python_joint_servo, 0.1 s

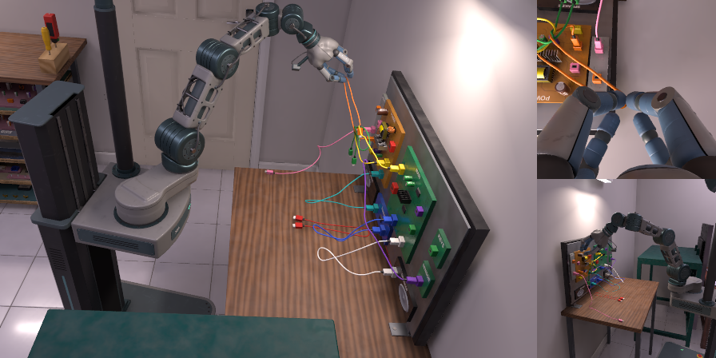R joints -64 7 25 54 50 49 -56, 580 502 424, 72 20 -67, 26 81 53, 20, tips 0 -13 159, 12 0 158, 0 26 158, -25 0 157. Torso joints 581. Base. Camera 528 -918 1068, -9 78 -62, 98 18 9
arm.servo_j([-1.120, 0.120, 0.442, 0.938, 0.866, 0.864, -0.980])
arm.gripper.move(0.020)
arm.move_thumb(0.000, -0.013, 0.159)
arm.move_index(0.012, 0.000, 0.158)
arm.move_middle(0.000, 0.026, 0.158)
arm.move_ring(-0.025, 0.000, 0.157)
torso.move(0.581)
base.move(0.000, 0.000, 0.000)

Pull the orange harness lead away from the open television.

arm.gripper.move(0.016)
arm.move_thumb(0.000, -0.010, 0.158)
arm.move_index(0.007, 0.000, 0.156)
arm.move_middle(0.000, 0.026, 0.157)
arm.move_ring(-0.026, 0.000, 0.157)
